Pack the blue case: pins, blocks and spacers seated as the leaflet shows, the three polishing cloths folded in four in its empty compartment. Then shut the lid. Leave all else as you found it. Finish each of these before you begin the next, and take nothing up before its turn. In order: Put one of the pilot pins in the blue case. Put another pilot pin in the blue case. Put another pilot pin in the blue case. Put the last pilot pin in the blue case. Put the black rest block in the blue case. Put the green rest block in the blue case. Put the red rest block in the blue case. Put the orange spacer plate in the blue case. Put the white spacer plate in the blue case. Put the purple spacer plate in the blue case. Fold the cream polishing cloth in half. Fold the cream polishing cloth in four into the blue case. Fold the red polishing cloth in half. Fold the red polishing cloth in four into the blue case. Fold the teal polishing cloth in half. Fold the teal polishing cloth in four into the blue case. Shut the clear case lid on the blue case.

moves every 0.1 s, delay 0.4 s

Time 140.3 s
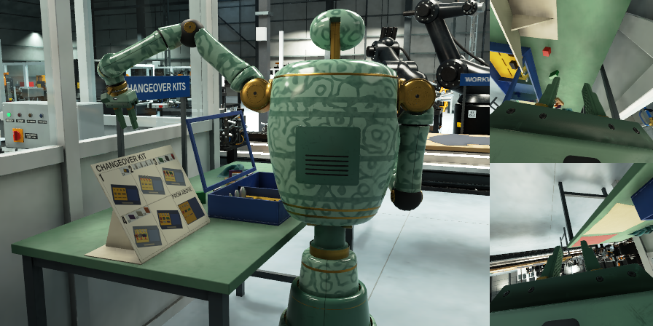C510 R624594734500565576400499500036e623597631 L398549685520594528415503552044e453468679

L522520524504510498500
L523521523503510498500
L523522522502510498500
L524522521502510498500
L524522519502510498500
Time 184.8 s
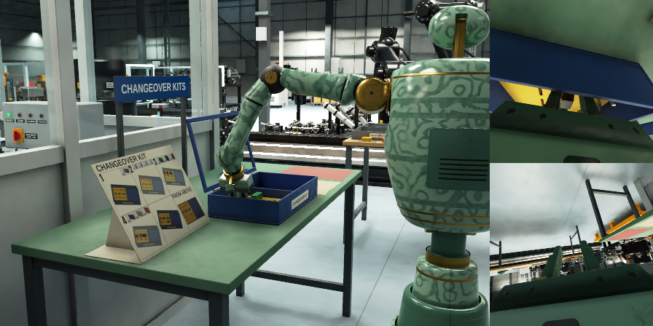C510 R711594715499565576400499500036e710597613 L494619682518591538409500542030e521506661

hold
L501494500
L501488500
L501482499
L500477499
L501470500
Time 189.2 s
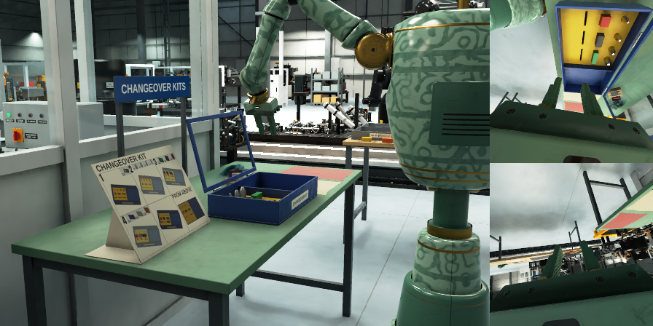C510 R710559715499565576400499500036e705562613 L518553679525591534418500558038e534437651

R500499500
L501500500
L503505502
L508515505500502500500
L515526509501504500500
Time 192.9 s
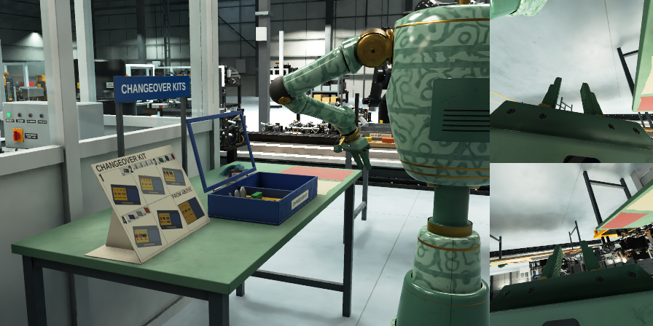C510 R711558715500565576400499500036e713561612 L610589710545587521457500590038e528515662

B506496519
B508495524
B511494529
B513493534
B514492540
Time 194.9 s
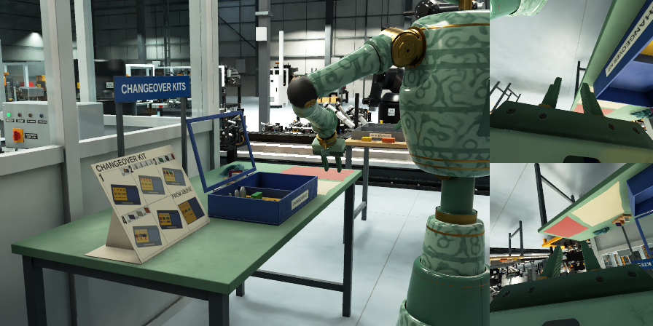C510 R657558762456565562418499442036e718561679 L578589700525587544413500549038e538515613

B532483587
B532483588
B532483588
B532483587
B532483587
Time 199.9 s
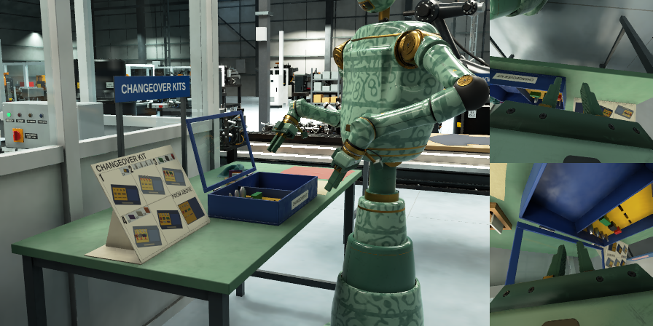C510 R524581763445578470547500412022e620550805 L562589626459587528445500417038e645515580

R509508542501505497500e512485512
R507507543501505497500e509487510
R505506544502506497500
R503505544502506497500
R498505543501506497500
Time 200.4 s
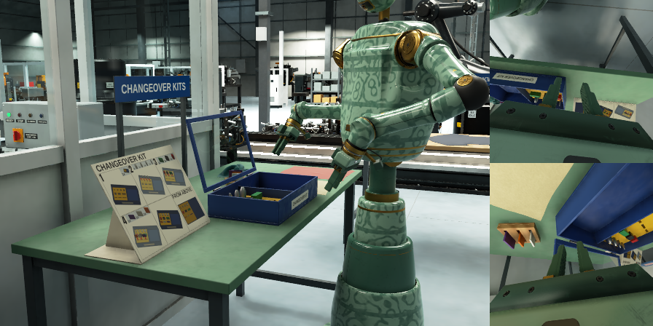C510 R530587785448582476541500409022e628540815 L562589626459587528445500417038e645515580

R493505543501506497500
R486504541501507498500
R480503538501507498500e480500508
R473502533501506499500
R468501527501505499500
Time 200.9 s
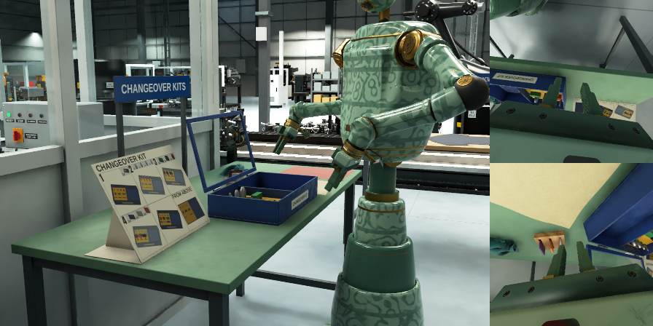C510 R530590808451585483532499405022e630533821 L562589626458587528445500417038e645515580

R464501521501505499500
R461501516501505500500
R459501512501504500500
R458502507501504500500
R459504498500503500500
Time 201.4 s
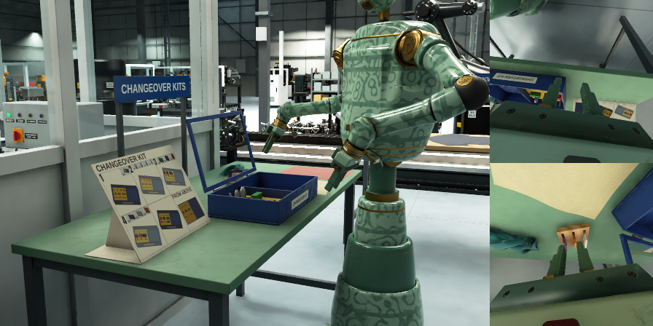C510 R517591826451587489521499402022e617532827 L562589626459587528445500417038e645515580

R463508488500502500500
R471513478
R480518473
R488522476
R493522484
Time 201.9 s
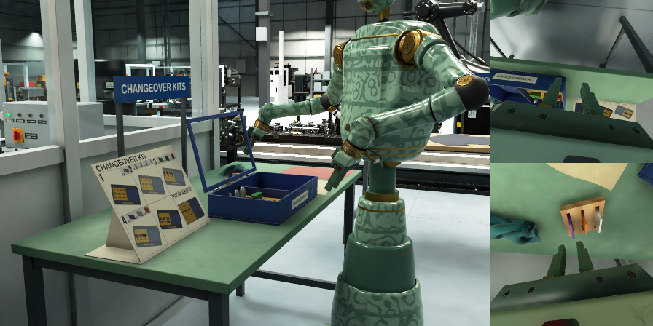C510 R495593829451587492514499401022e595533827 L562589626459587528445500417038e645515580

R497519491
R499514495
R500507498
hold
hold
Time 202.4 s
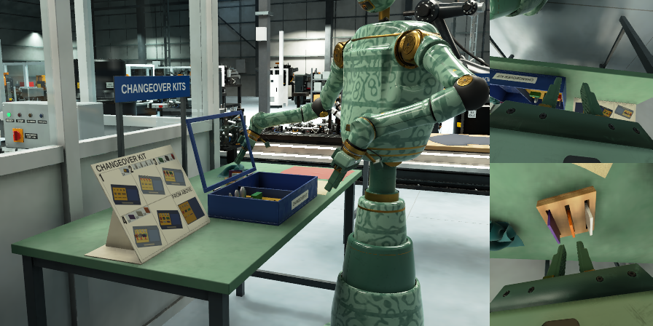C510 R487604819451587493513499401022e584539818 L562589626459587528445500417038e645515580

R500504500
R499508500
R499512499
R498514498501500501500
R498516498
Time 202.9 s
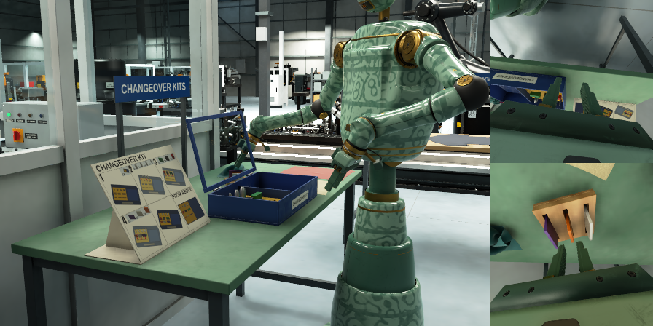C510 R486607818451587493513500401022e583541816 L562589626459587528445500417038e645515580

R499515499
R499512499500501500500
R500509500
R500505500
hold
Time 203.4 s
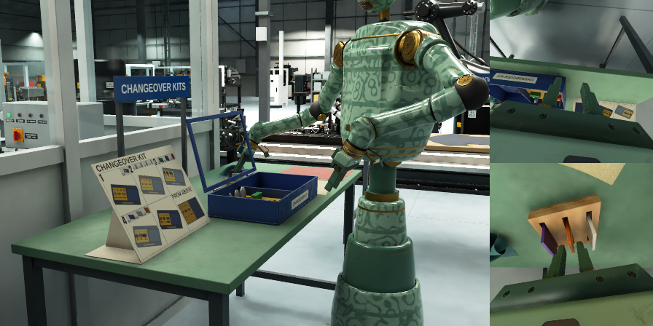C510 R486614818450587493513500401022e581543813 L562589626459587528445500417038e645515580

hold
hold
R500499500500500500478
hold
hold
hold
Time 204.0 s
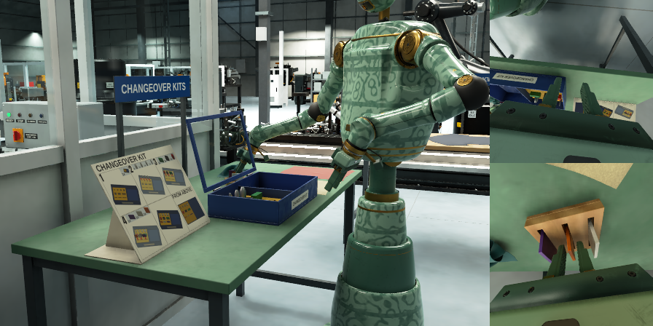C510 R485618818451587494513500401022e579544811 L562589626459587528445500417038e645515580

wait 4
R500495500
R501489500
R501482500
R500476500e508497508
R500470501
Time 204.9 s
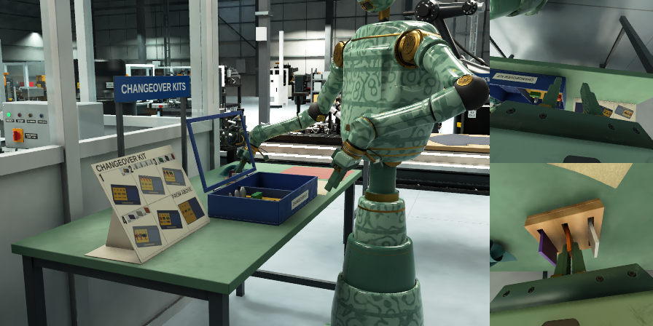C510 R485617818451587494513500401005e579544811 L562589626459587528445500417038e645515580

R501467504
R504468515
R509473525
R519480527500498500500
R529486523500495500500
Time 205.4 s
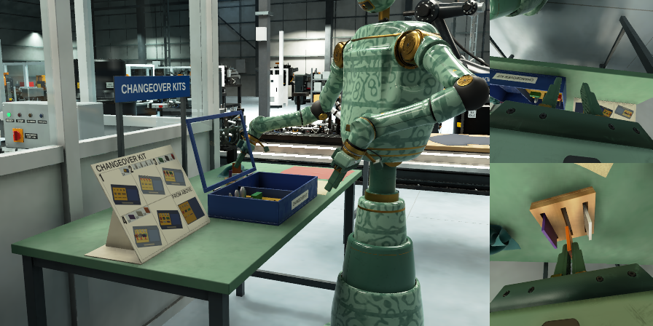C510 R486605818450587494513500401005e583542815 L562589626459587528445500417038e645515580

R537489515500493500500e535489515
R542492505499492500500
R543494498499491500500
R542496492500490500500
R541496486500489500500
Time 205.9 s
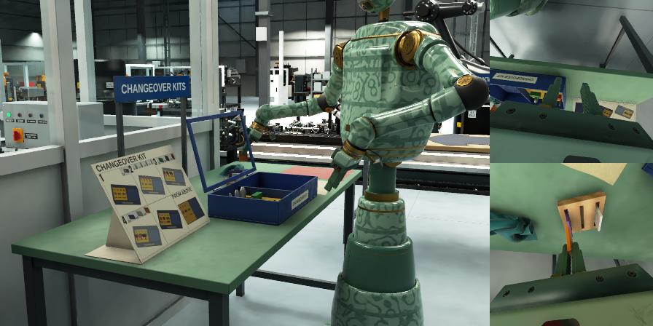C510 R495593829451587492517501402005e592534826 L562589626459587528445500417038e645515580

R539496480499489500500
R536496474499489500500
R533497470500489500500e529498493
R530497466500490500500
R527497464499490500500
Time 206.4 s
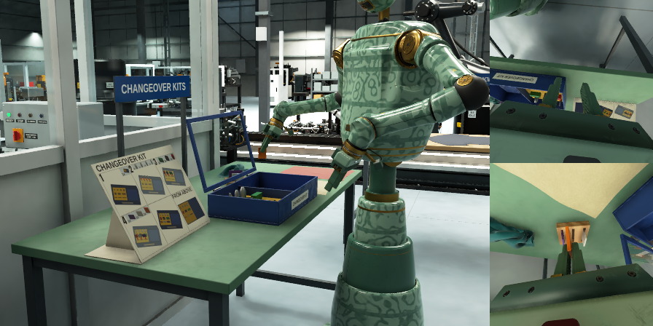C510 R517590825453586483535501406005e612529830 L562589626459587528445500417038e645515580

R523498462499490500500
R518498459499490500500
R513499457500491499500e505505494
R509498456500491500500e499509493
R504498456499492500500e494511495
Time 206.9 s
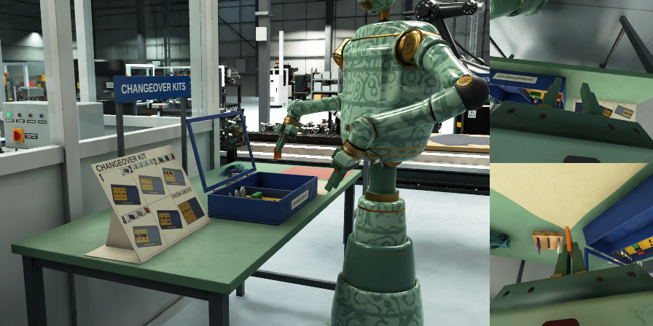C510 R534588809457586474552500415005e628527827 L562589626459587528445500417038e645515580

R500498456499492500500e488513495
R497499456500493500500
R496499456500494500500
R494498457499494500500
R492498457499494500500
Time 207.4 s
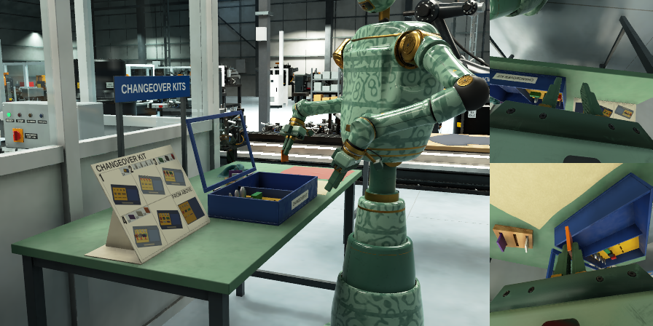C510 R539588786462586468565500424005e630530824 L562589626459587528445500417038e645515580

R491499457500494500500e474522484
R490499457500494500500e474523480
R489498458500495500500e473521478
R488498459500495500500e473519476
R488499458499495500500e473518473
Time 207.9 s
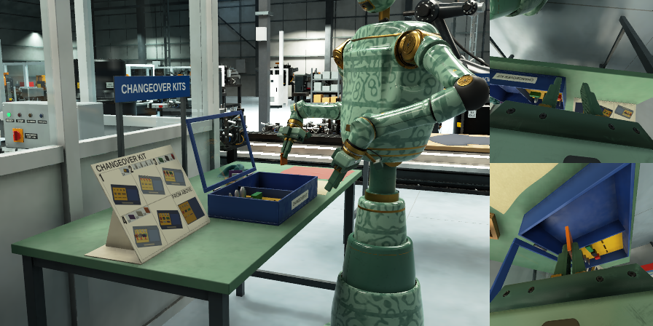C510 R536588762466586463573500432005e619539819 L562589626459587528445500417038e645515580

R488499459499495500500e473517472
R488499459500495500500e474515470
R487499459500495500500e474513468
R487499459500496500500
R487498459500496500500
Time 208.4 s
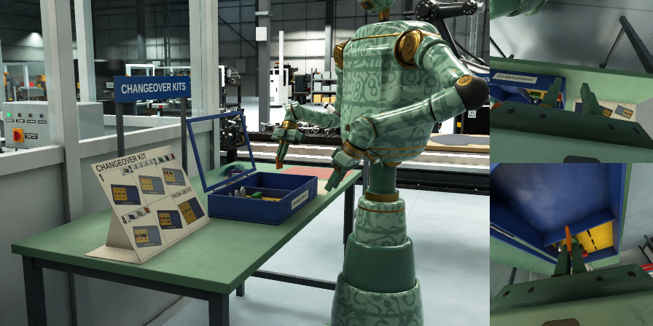C510 R530588742469587461579500438005e604551806 L562589626459587528445500417038e645515580

R487498459500495501500
R487499459499495501500
R487499459499496500500
R486498460500496500500
R486499460500496500500
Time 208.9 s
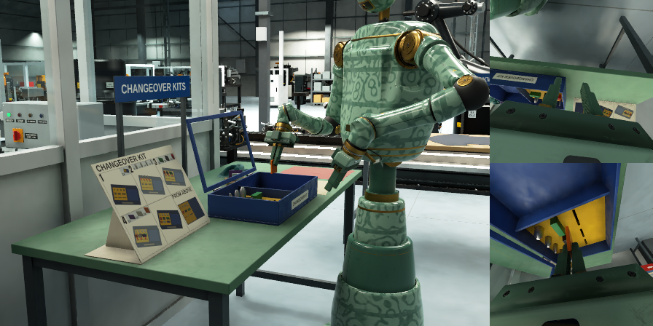C510 R522588717473587458584500446005e590557789 L562589626459587528445500417038e645515580

R486499460500496500500
R485500461500496501500
R484503462499497501500
R485512465499497500500
R487520469500497500500
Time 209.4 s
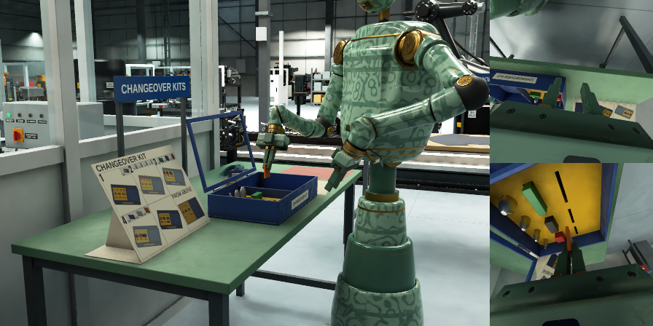C510 R516588698476587456588500452005e578557771 L562589626459587528445500417038e645515580

R490527477
R494531485499499501500
R497530492
R498525496
R499520499
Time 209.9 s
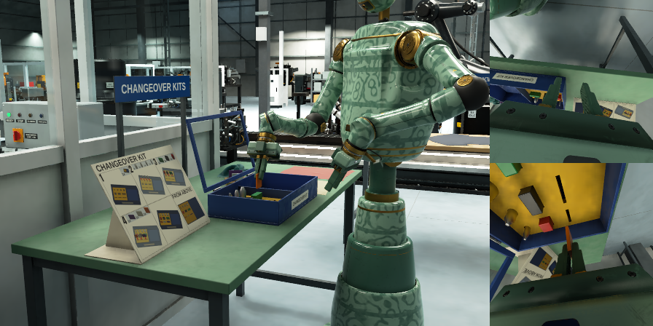C510 R507594676480587455591500458005e568552755 L562589626459587528445500417038e645515580

R500514501
R500507501
R500502501
hold
hold
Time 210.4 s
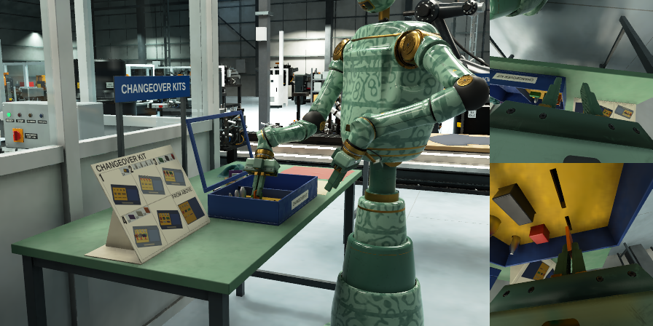C510 R505608672479586454591500459005e566550750 L562589626459587528445500417038e645515580

R501501500501500500500
R502502500501500499500
R502503500501500499500
R501504500
R501505500
R500506501
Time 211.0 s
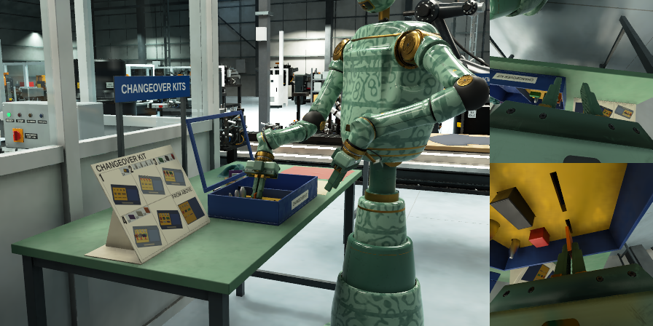C510 R506609673479587455591500459005e566550750 L562589626459587528445500417038e645515580

R500505500
R500503500
R501503500
R501503501
R500504500
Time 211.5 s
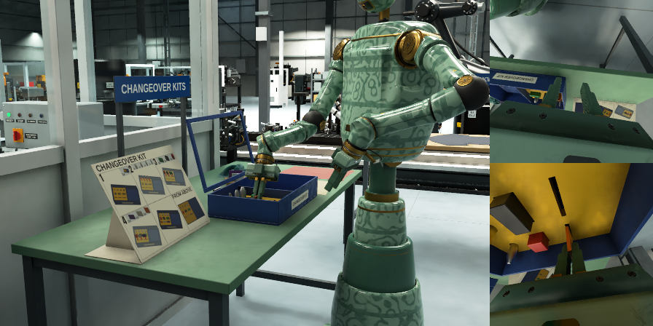C510 R506612673480587455591500459005e565550749 L562589626459587528445500417038e645515580

R500505501
R500498500
hold
hold
hold
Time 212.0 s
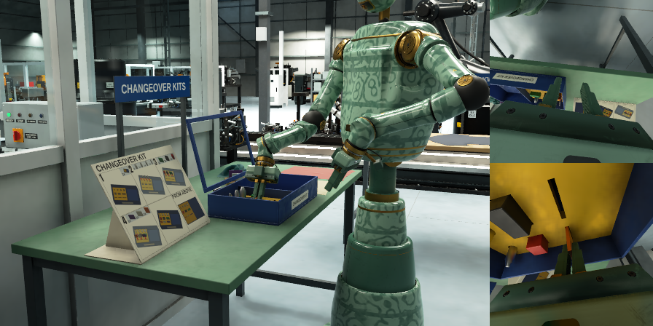C510 R506614673480587455591500459005e565549748 L562589626459587528445500417038e645515580

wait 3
R501499501
hold
R500500501
hold
R500501500
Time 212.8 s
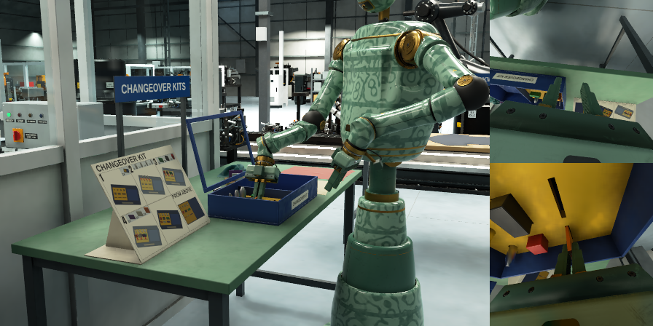C510 R506613672480587455591500459005e565549748 L562589626459587528445500417038e645515580

R500503500
R500504501
R500500500
hold
hold
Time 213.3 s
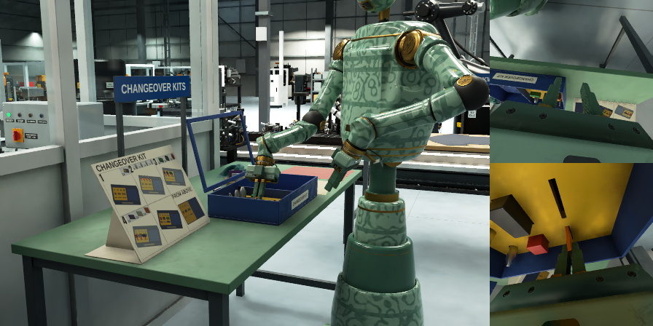C510 R506613673480587455591500459005e565549748 L562589626459587528445500417038e645515580

R501499501
hold
hold
R500500500
hold
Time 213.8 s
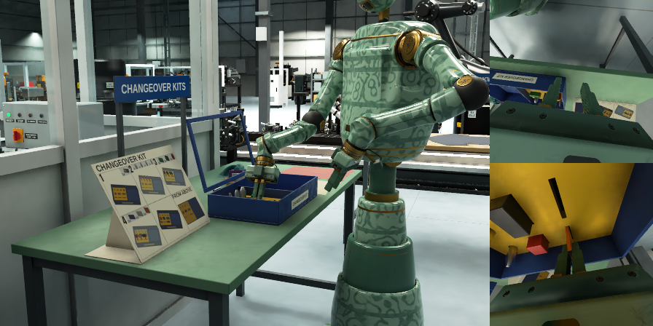C510 R506613673480587455591500459005e565549748 L561589626459587528445500417038e645515580

hold
hold
hold
R500501499
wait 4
R501501501
R501503501
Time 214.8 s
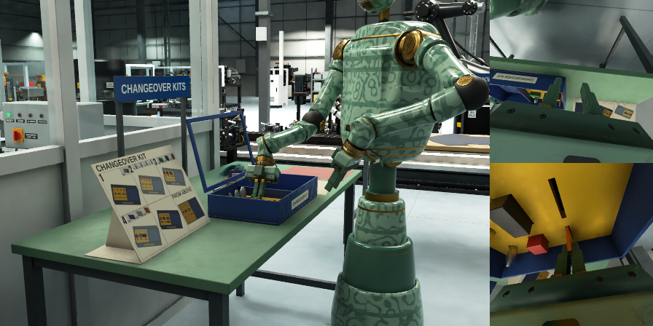C510 R506613673480587455591500459005e565549748 L562589626459587528445500417038e645515580

R500504501
R500504501
R500505500
R501506500
R500505500
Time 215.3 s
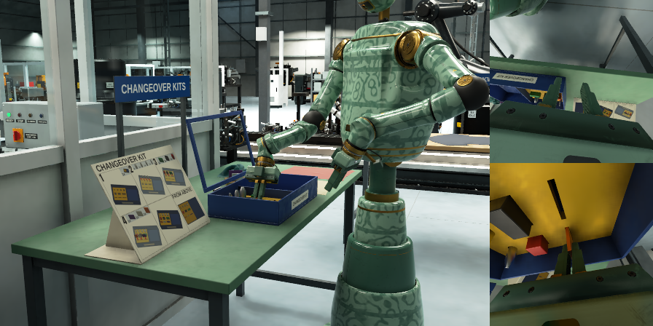C510 R506614672480587455591500459005e565549748 L562589626459587528445500417038e645515580

R500504501
R500504501
R501503500
R501503500
hold
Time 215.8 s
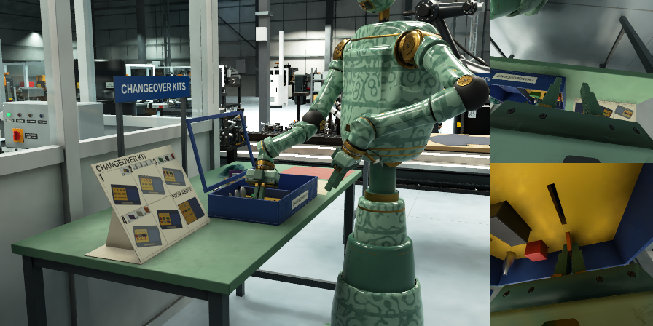C510 R506617673480587455591500459005e565549747 L562589626459587528445500417038e645515580

hold
R500501501501500500515
hold
R500500500500500500500
hold
